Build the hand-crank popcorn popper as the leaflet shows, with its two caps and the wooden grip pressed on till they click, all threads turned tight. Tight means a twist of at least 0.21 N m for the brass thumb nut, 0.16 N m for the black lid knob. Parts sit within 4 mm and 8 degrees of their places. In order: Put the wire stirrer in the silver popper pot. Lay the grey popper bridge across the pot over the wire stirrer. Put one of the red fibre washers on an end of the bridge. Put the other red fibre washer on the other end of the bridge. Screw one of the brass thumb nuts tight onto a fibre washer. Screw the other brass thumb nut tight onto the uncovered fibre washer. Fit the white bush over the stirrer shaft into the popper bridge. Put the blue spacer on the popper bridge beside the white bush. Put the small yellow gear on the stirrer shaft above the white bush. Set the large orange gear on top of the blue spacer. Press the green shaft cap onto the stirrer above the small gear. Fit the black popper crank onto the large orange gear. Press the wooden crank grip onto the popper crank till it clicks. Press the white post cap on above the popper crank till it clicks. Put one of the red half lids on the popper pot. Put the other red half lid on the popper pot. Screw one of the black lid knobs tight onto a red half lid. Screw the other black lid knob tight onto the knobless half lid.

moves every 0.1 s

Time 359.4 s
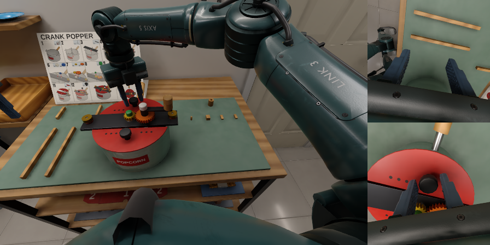C545 R464580352500600500577500563037e531522319 L393574317500600500494500600060e374518244 E487546

R500500500500445500500
R500500500500445500500
R500500500500445500500
R500500500500445501500
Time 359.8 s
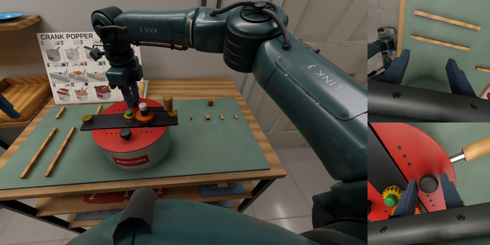C545 R464580352500600500505500600037e531524320 L393574317500600500494500600060e374518244 E487546

R500500500500446501500
R500500500500445500500
R500501500500445500500
R499500499499446500500
